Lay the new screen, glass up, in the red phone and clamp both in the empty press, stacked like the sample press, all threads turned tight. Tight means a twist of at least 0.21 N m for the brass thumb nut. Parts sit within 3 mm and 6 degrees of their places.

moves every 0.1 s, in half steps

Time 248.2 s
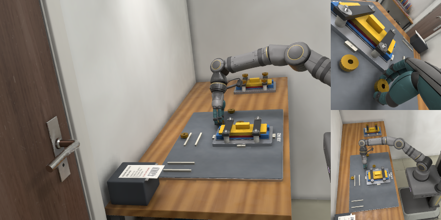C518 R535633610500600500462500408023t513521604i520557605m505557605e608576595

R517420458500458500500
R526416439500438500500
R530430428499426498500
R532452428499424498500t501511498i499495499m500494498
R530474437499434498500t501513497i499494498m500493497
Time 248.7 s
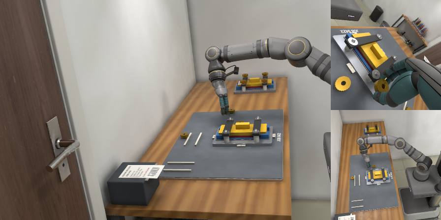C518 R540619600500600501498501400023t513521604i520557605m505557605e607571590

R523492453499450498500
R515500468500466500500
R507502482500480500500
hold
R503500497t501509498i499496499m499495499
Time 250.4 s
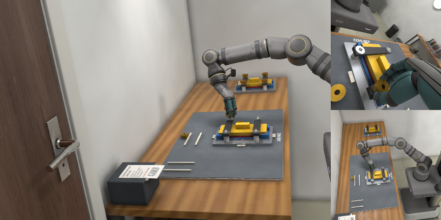C518 R543620593500600500522500403023t513521604i520556605m505557605e606570589

R500510500e501508508
R500506500
hold
Rt500512497m500495498
Rt500513497i500495499m500494498
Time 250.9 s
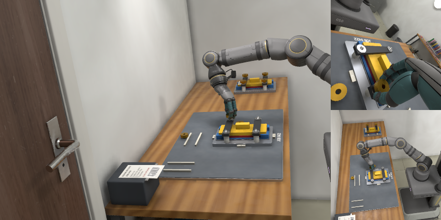C518 R543622593500600500522500403022t513521604i520556605m505556605e607570590

Rt500514497
hold
R500504500500502500500t500514496i499495499
R500504500499522498500
R500502500499546498500
R500502500500582500500
R499502498500610500500
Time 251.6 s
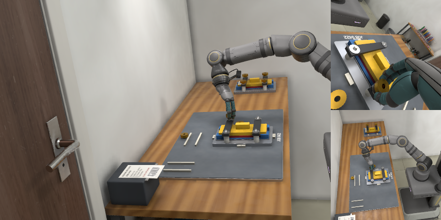C518 R543622593500600500504500400022t512521604i520556605m505556605e611567590

R499502498500630500500
R500502500500638500500
R500502500500642500500
R498504501500642500500
R498504501500642500500t503514497
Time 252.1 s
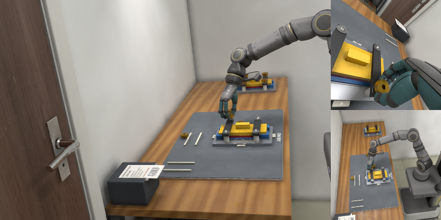C518 R543622593500600500419500441022t511521604i520555605m505556605e627550581

R501504502500640500500
R501504502500634500500
R501504502500628500500
R501504502500616500500
R500502500501604502500
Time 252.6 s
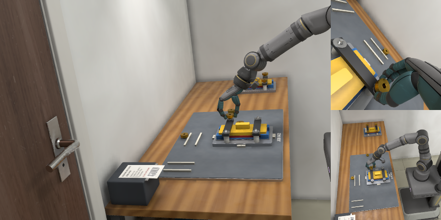C518 R543622593501600500401501516022t512522604i520556605m505557605e631540560

R499502498501594502500
R499502498501592502500e485498459
R499504498500596500500t504512497i499493498m500492497
R498502501502604499500
R499502503504616498500
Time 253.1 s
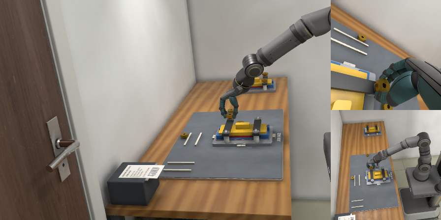C518 R543622593500600498430502572021t512523604i521557605m505558605e629540553

R499502503506628498500
R498502501506636498500
R498502501504640498500
R498502501504642498500
R498502501503642497500
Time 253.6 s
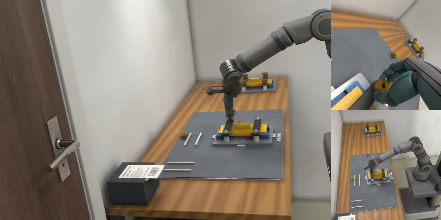C518 R543622593499600499520501598022t514522604i521556605m505556605e615545553

R498502501503642497500
R500502500501640497500
R499502498501630497500
R499502498501614497500t502513497i498494499m500494499
R500502500500582496500
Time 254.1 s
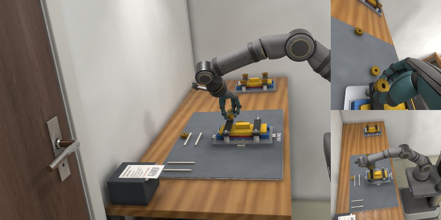C518 R543622593499600500587501548022t514522604i520556605m505556605e597558556

R500502500
hold
R500502500499506498500
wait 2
Rt501508498i499496499m500496498
R500504500499496498500t500501500i500499500m500499500
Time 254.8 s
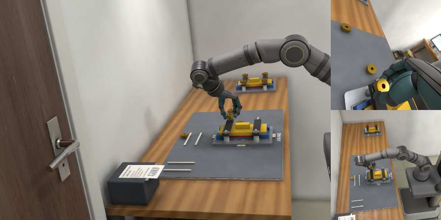C518 R543622593500600500594500535022t514521604i520556605m505556605e593563558

R500504500499482498500t500499500i500501500m500501500
R500502500500462500500t500499500i500502500m500502500
R498502501500428500500t500499500i500503500m500502500
R500498500500396500500t500498500i500503500m500503500
R500498500500372500500t500495500i500504500m500505500
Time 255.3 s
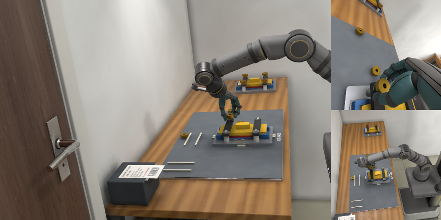C518 R543623593500600500579500561027t514519605i520559605m504559605e598557556

R499498498500362500500t499496500
R499498498500358500500t499498500i500503500m501503500
R499500498500358500500
R502500499500358500500
R502500499500358500500
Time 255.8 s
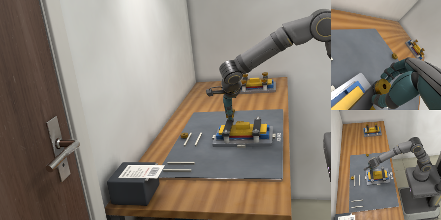C518 R543623593500600499498501600035t513515605i520563605m505563605e616544552

R502500499500364500500
R501500497501370502500
R500500500501384502500
R498498501501398502500
R497496503501410502500
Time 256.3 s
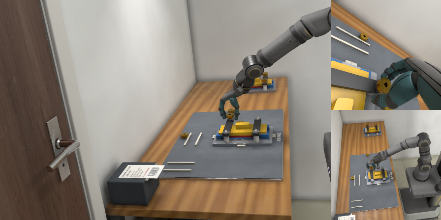C518 R543623593501600499425502566035t513515605i520563605m505563605e629540552

R498498505501414502500
R498498505501412502500e508504538
R497498503501408502500
R496498502500402504500
R496496502500388504500
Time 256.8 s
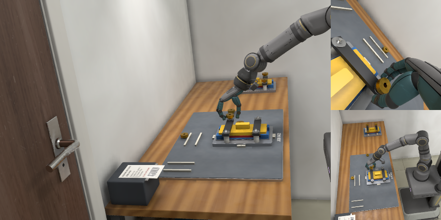C518 R543623593502600500402502519035t513515605i520563605m505563605e630540559

R498496501499374503500
R498496501499364503500
R498498501499358503500
R501500502499358503500
R501500502498356501500
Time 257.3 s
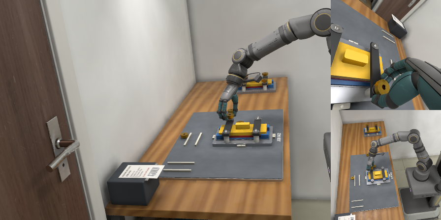C518 R543622593500600501427500432035t513515605i520563605m505563605e624549576

R502502504498358501500
R502502504499362498500
R502502504499374498500
R503500501499394498500
R502500499499430498500
